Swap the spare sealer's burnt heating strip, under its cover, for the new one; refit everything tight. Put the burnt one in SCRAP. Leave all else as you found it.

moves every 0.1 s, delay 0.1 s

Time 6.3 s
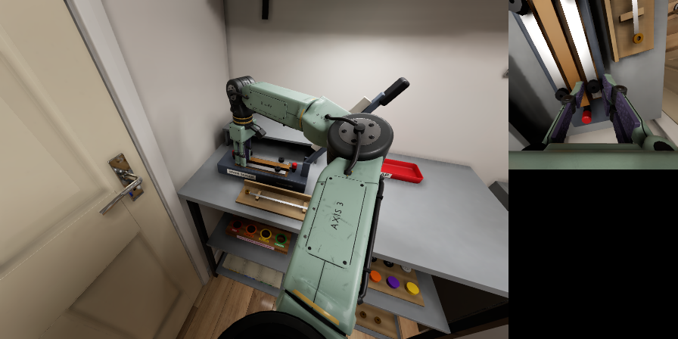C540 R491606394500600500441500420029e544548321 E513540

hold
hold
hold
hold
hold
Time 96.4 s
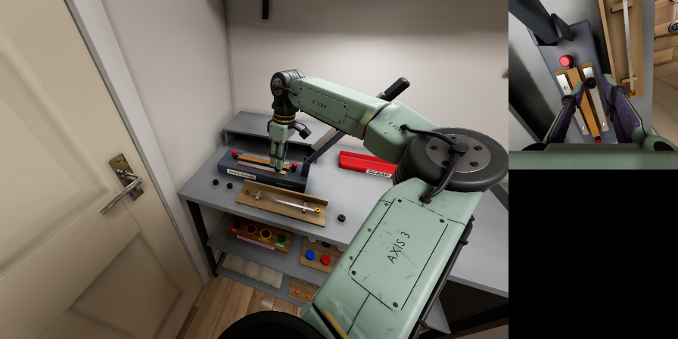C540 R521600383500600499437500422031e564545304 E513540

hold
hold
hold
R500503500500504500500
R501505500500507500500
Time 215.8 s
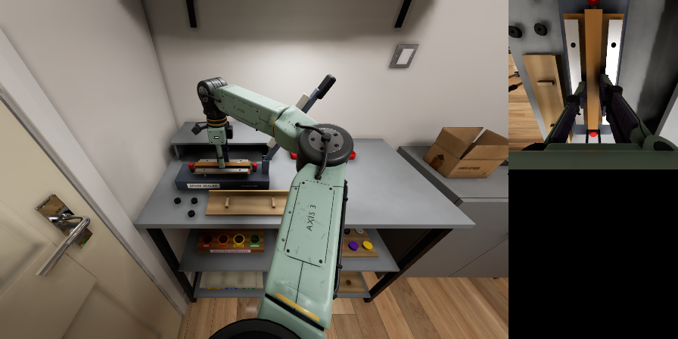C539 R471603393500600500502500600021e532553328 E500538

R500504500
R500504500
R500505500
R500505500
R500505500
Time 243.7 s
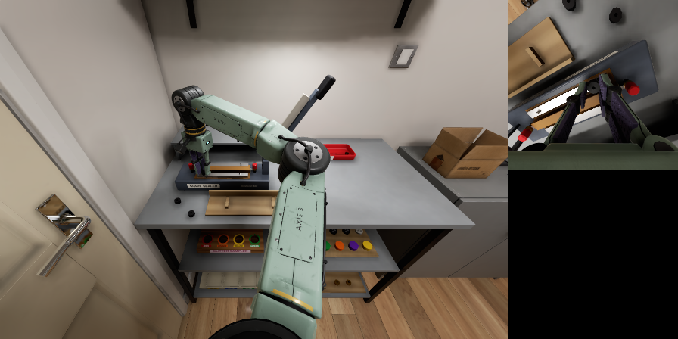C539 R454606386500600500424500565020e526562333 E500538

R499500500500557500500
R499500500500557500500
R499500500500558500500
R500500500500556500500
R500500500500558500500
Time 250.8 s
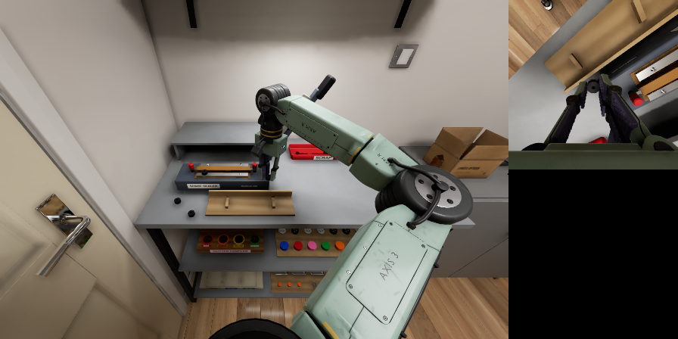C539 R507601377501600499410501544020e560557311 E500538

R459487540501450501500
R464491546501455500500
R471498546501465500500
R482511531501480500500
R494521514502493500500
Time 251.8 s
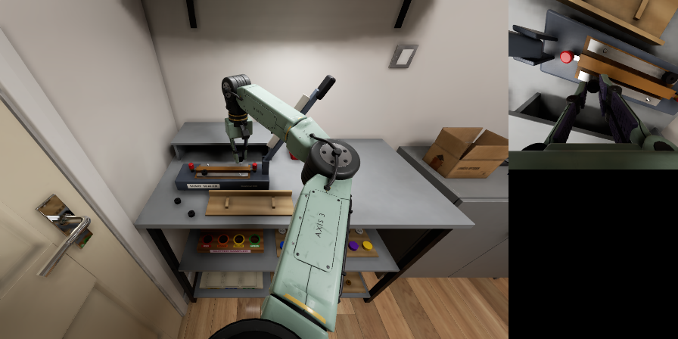C539 R487602401500600500406500466020e537561328 E500538

R500502499
R500504499
R500505500
R500505500
R500505500
R500504500
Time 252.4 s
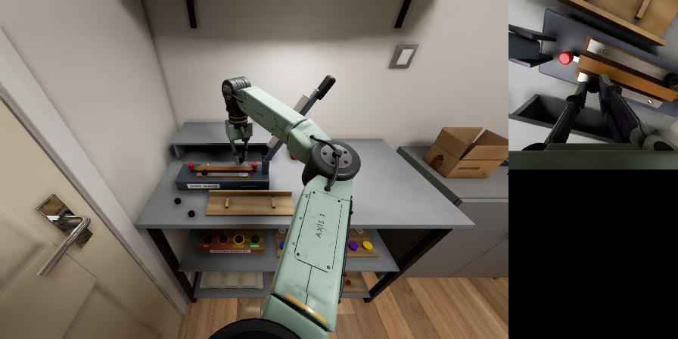C539 R487604400500600500406500466020e538562328 E500538

R500504500
R500505500
hold
hold
R500501500500524500500
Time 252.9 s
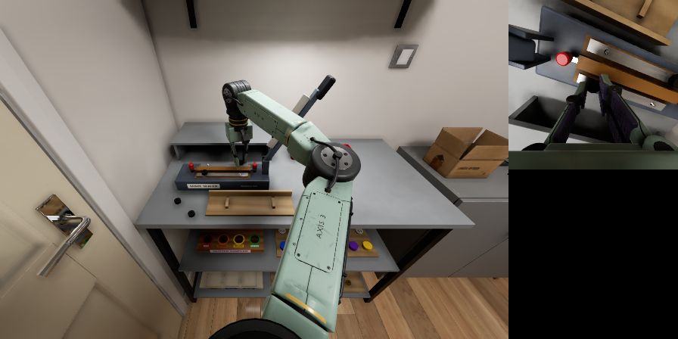C539 R487606400500600500406500466020e538563328 E500538

R500501500499549500500
R500501500499557500500
R500501500500558500500
R500501500500560500500
R500501500500559500500
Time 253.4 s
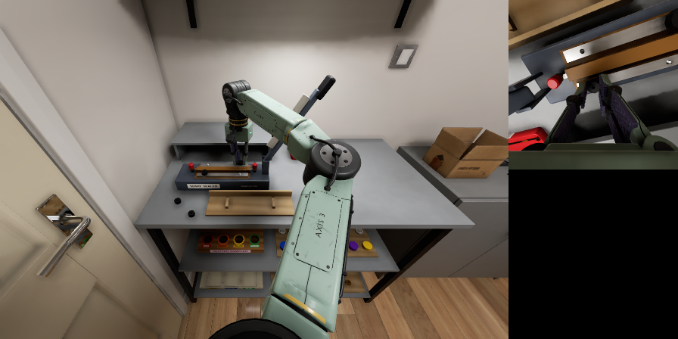C539 R487606400500600500409500542020e538561328 E500538

R499501500500559500500
R499501500500560500500
R499501500500560500500
R499501500500559500500
R499501500500559500500
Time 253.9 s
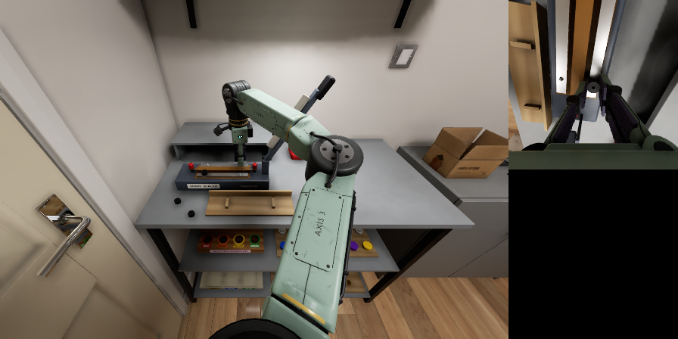C539 R487606400500600500507500600020e538557327 E500538

R499501500500559500500
R499501500500560500500
R499501500500559500500
R499501500500559500500
R499501500500559500500
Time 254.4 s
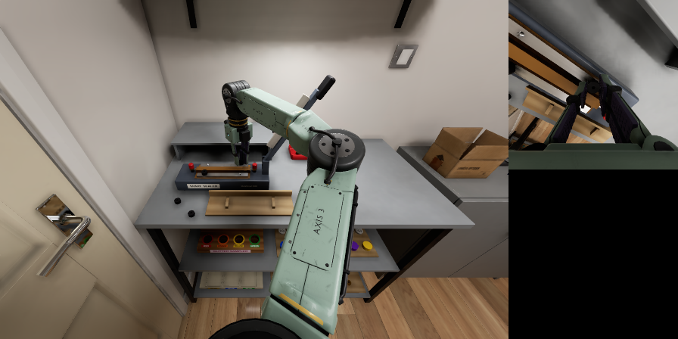C539 R487606400500600500592500540020e537553326 E500538

R499501500500560500500
R499501500500559500500
R499501500500558500500e499498499
R500501500500559500500
R500501500500560500500e499498500
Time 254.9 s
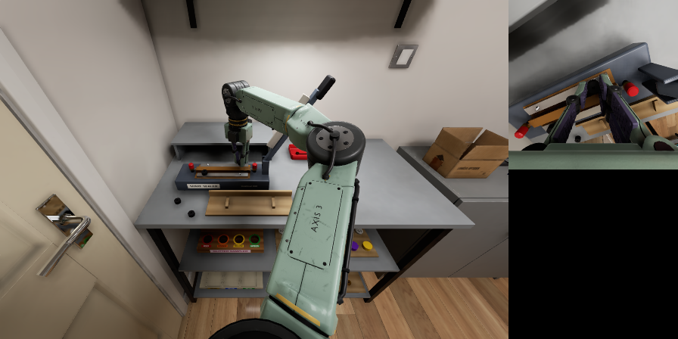C539 R487606400500600500584500446020e536550325 E500538

R500501500500560500500e501502501
R500501500500558501500
R500501500500558501500e500499500
R500501500500559500500
R500501500500555500500
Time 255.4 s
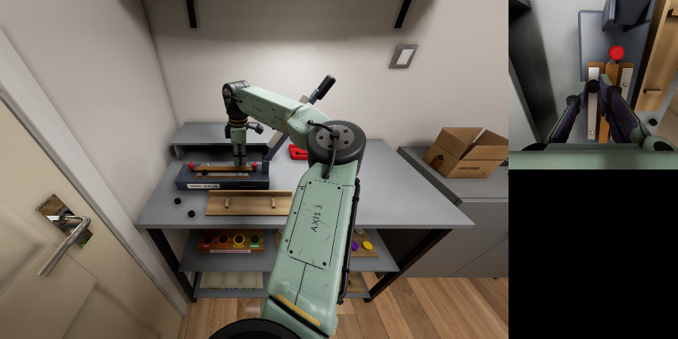C539 R487606401500600500479500402020e536549324 E500538

R500501500500534500500
R500501500500513500500
hold
hold
R500501500500499500510
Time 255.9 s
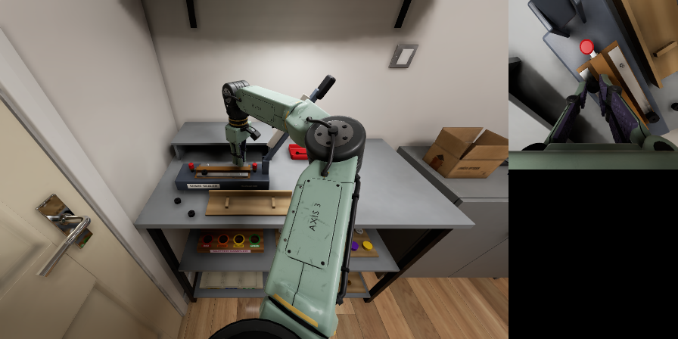C539 R487606400500600500441500420020e535547324 E500538

R500501500500499500509
hold
hold
R500499500500496500500
R500499500500476500500
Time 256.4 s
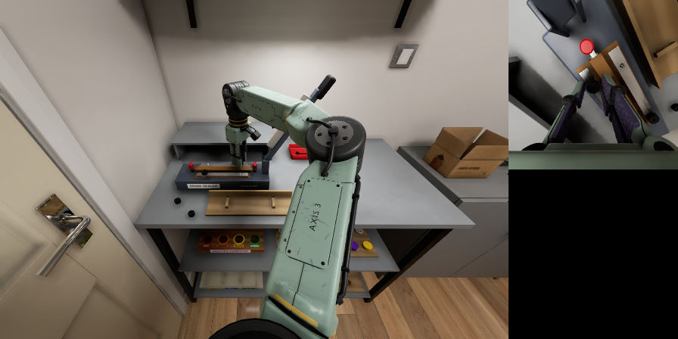C539 R487606400500600500442500419029e536548324 E500538

R500499500500454500500
R500499500500442500500
R500500501500441500500
R500500501500441500500
R500500500500441500500
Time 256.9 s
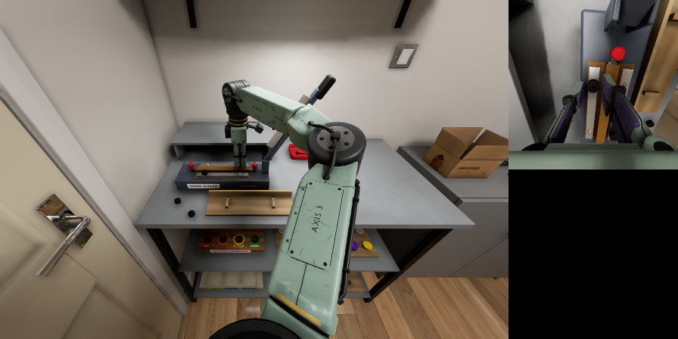C539 R487606401500600500526500404029e537552325 E500538

R500500500500441500500
R499500499500440500500
R499500500501440500500
R500500499500440500500
R501501499500441500500
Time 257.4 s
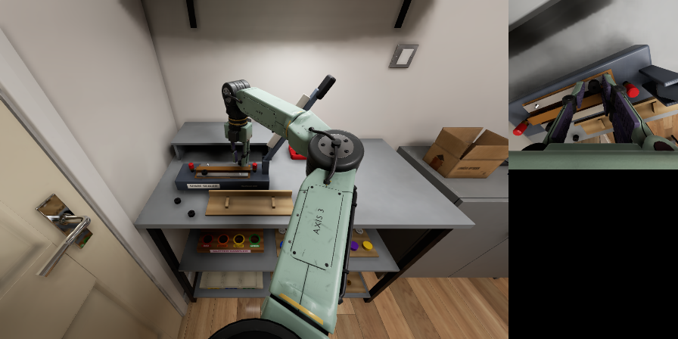C539 R487606400500600500598500480029e538556326 E500538

R500500500500441500500
R500500500500441500500
R500500500500440500500
R500500500500441500500
R500500500500440500500
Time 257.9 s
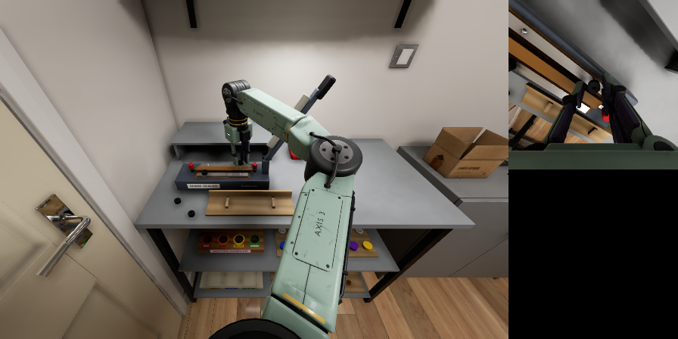C539 R487606400500600500562500578029e538560327 E500538

R500500500500441500500
R501501500500441500500
R500500500500440500500
R500500500500445500500
R500500500500465500500
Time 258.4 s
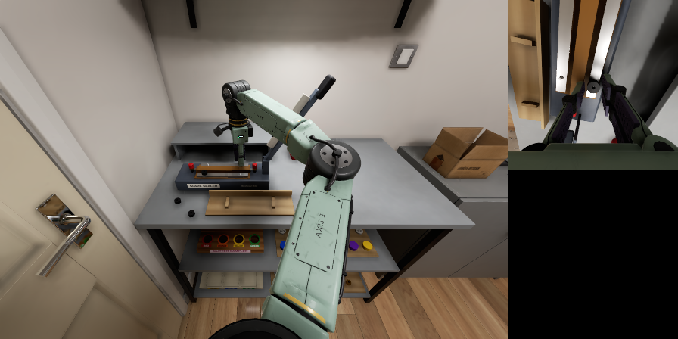C539 R487606400500600500460500592029e538562328 E500538

R500500500500486500500
R500500500
hold
R500500500500501500485
hold
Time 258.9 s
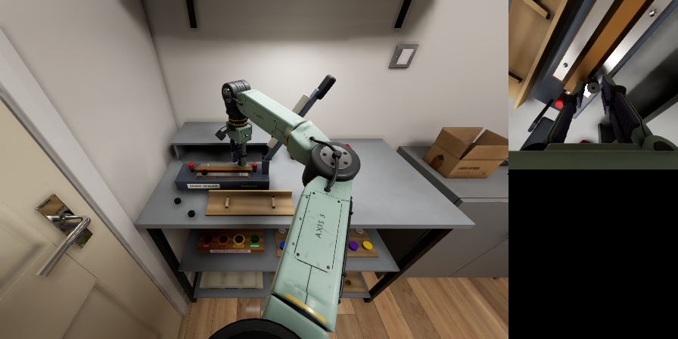C539 R487606400500600500441500581029e538563328 E500538

R500500500
hold
hold
hold
R500500500500504500492
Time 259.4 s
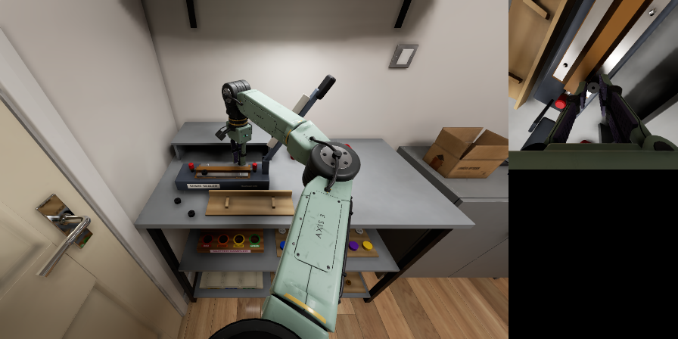C539 R487606400500600500442500581020e538562328 E500538

R500500500500524500500
R500500500500546500500
R500500500500557500500
R500500500500559500500
R500500500500560500500
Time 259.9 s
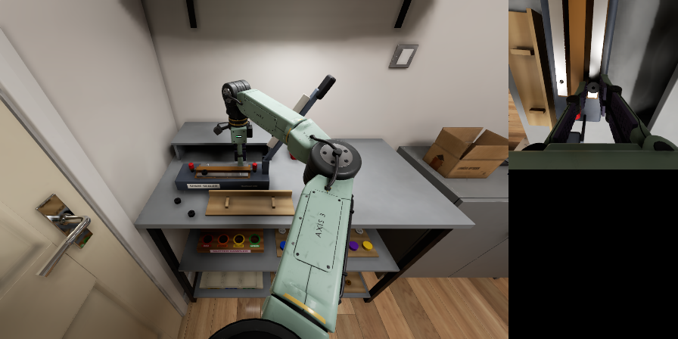C539 R487606400500600500505500600020e538561328 E500538

R500500500500560500500
R499500500500560500500
R499500500500558500504
R499500500500559500500
R500500500500559500500
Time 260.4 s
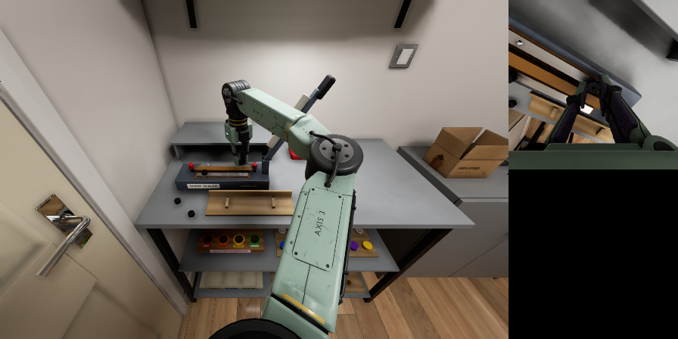C539 R487606400500600500595500530020e538557327 E500538

R500500500500559500500
R500500500500561500500e499496499
R500500500500560500500
R500500500500560500500
R500500500500559500500
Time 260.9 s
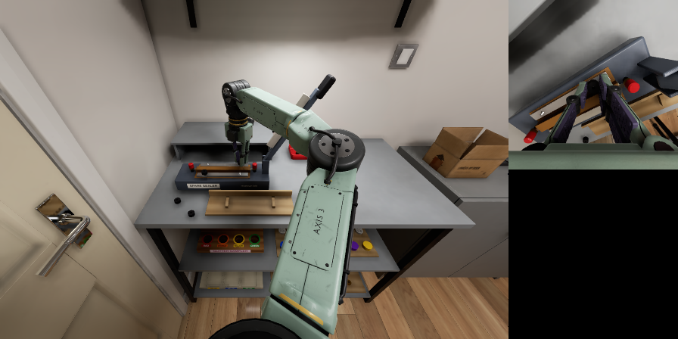C539 R487606400500600500578500437020e537555326 E500538

R499500500500560500500
R500500500500560500500
R500500500500559500500
R500500500500560500500
R500500500500556500500
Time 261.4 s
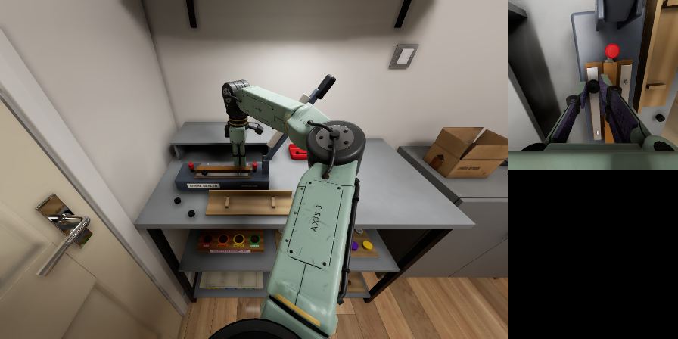C539 R487606400500600500479500402020e536550325 E500538

R500500500500534500500
R500500500500513500500
hold
hold
R500500500500500500510
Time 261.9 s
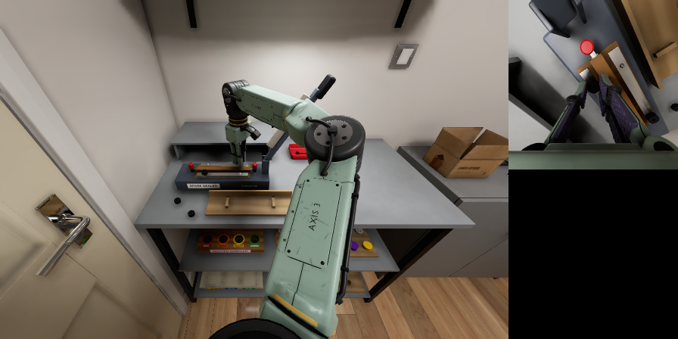C539 R487606400500600500441500419020e535547324 E500538

R500500500500500500509
hold
hold
R500500500500496500500
R500500500500477500500
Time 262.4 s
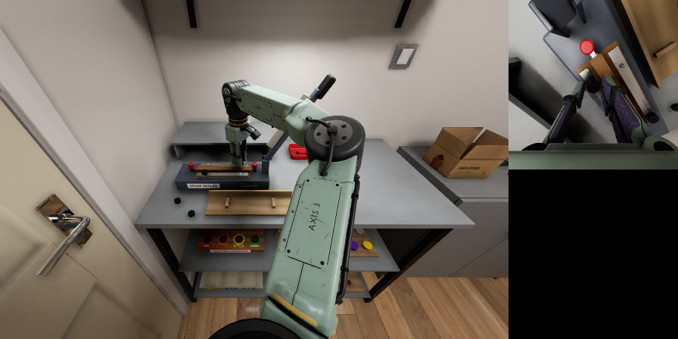C539 R487606400500600500442500419029e535547324 E500538

R500500500500456500500
R500500500500446500500
R499500501500443500500
R499500500500443500500
R500501500500443500500
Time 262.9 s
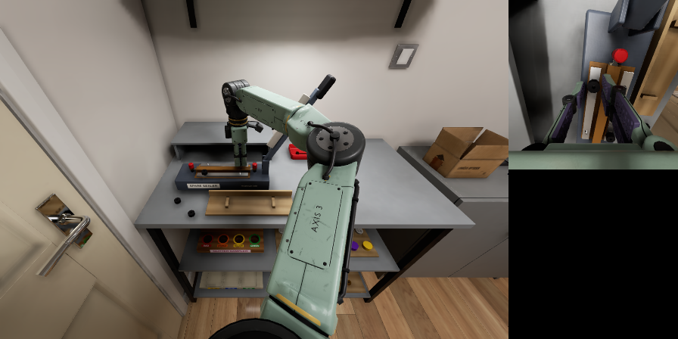C539 R487606400500600500533500406029e537552325 E500538

R500500500500444500500
R500500500500444500500
R500500500500443500500
R500500500500444500500
R500500499500443500500
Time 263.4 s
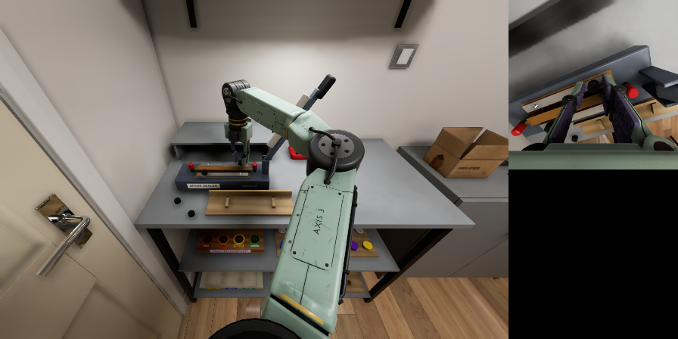C539 R487606400500600500598500481029e537556326 E500538

R500500499500444500500
R500500500500444500500
R500501500500444500500
R500500500500443500500
R500500500500443500500
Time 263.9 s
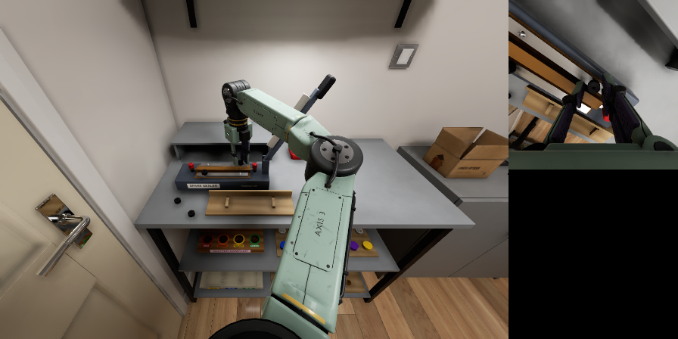C539 R487606400500600500574500568029e538559327 E500538

R500500500500443500500
R500500500500444500500
R501500500500443500500
R500500500500443500500
R500500500500444500500
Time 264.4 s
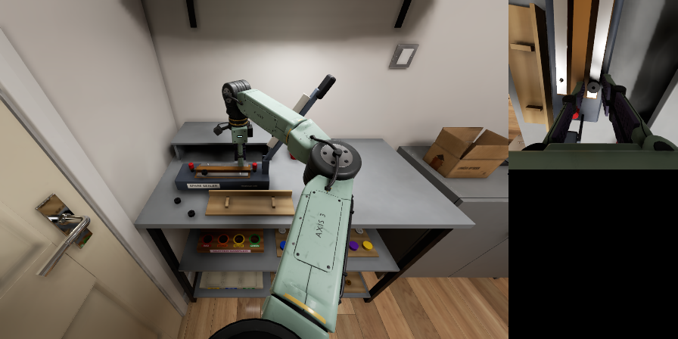C539 R487606400500600500468500595029e538562328 E500538

R500500500500443500500
R501501500500443500500
R500500500500447500500
R500500500500466500500
R500500500500488500500
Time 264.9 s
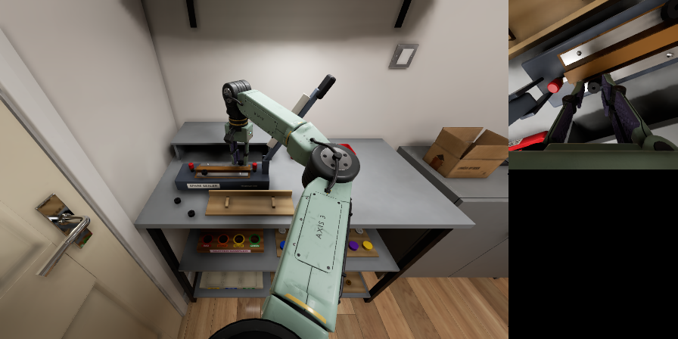C539 R487606400500600500406500535029e538564328 E500538

hold
hold
R500500500500501500485
hold
hold
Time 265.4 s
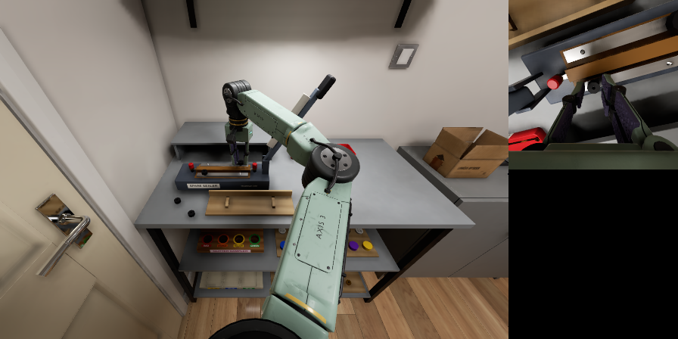C539 R487606400500600500405500531025e538564328 E500538

hold
R500500500
hold
R500500500500504500492
R500500500500523500500
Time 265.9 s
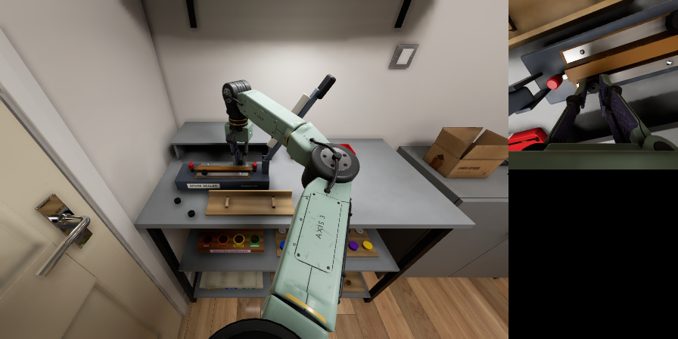C539 R487606400500600500405500532020e538564328 E500538

R500500500500544500500
R500500500500554500500
R500500500500556500500
R500500500500556500500
R500500500500557500500
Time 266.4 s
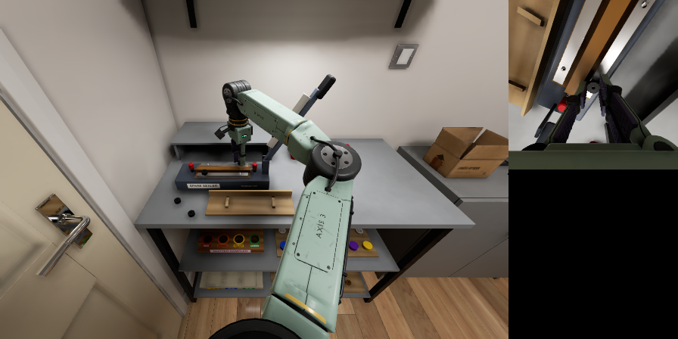C539 R487606400500600500470500595020e538562328 E500538

R500500500500558500500
R500500500500556500500e499498501
R500500500500555500500
R500500500499556500500
R500500500499558500500
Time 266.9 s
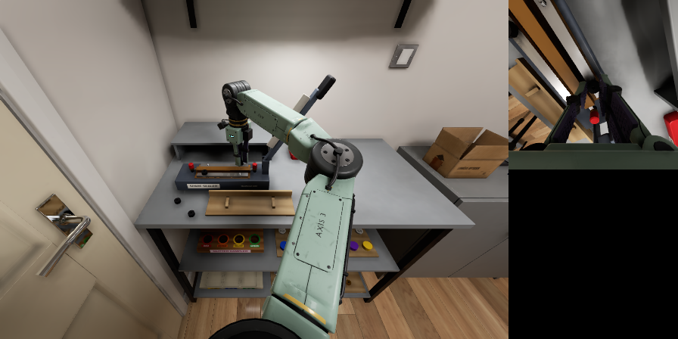C539 R487606400500600500568500574020e538560327 E500538

R499500500500558500500
R499500500500556500500
R500500500500556500500
R500500500500557500500
R500500500500557500504
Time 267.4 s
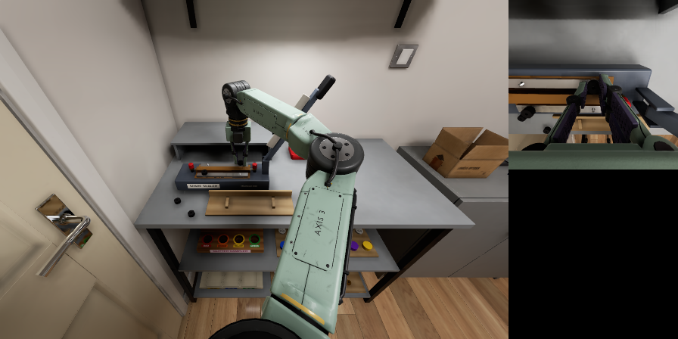C539 R487606400500600500598500478020e538556326 E500538

R499500500500557500500
R499500500500556500500
R500500500500557500500
R500500500500557500500
R500500500500558500500
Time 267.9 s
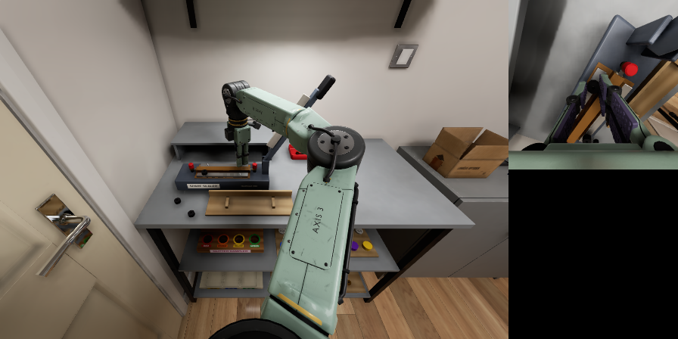C539 R487606400500600500530500405020e537552325 E500538

R499500500500557500500
R500500500500556501500
R500500500500554501500
R500500500500533500500
R499500500500513500500
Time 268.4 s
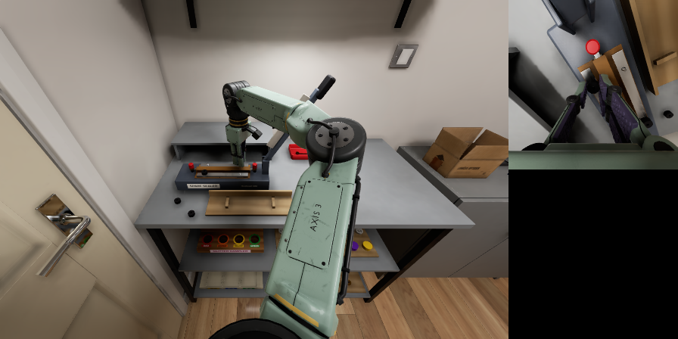C539 R487606400500600500445500417020e536548324 E500538

hold
hold
R500500501500500500510
R500500501500500500509
hold
